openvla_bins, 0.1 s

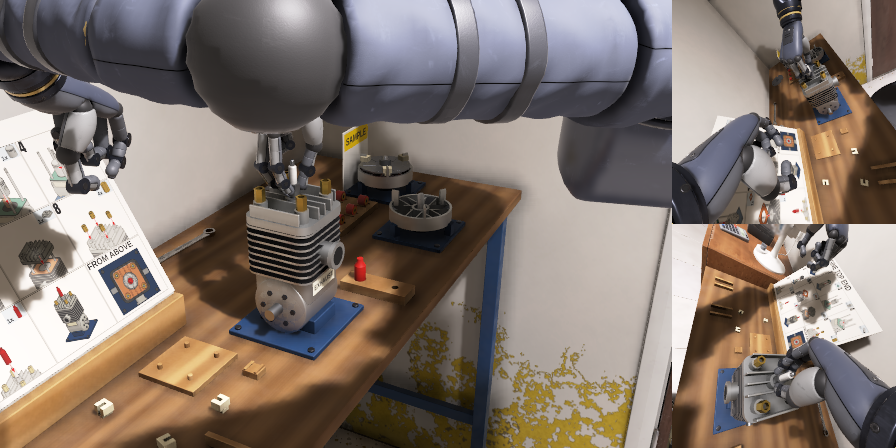R -56 -55 982, 3 91 42, -88 22 -42, 8, tips 13 35 124, 24 59 125, 6 58 125, -10 43 56, -22 42 51. L -246 -39 774, 1 91 42, -23 41 -88, 12, tips 17 -28 106, 17 -67 108, 7 -43 74, -10 -40 66, -22 -39 59. Base. Camera 1380, -1 -91 -42

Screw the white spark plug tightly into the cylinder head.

128 128 128 128 166 146 0 128 128 128 128 128 128 128 128 128 128 128 128 128 128 128 128 128 128 128 128 128 34 128 128 128 128 128 128 128 128 128 128 128 128 128 128 128 128 128 128
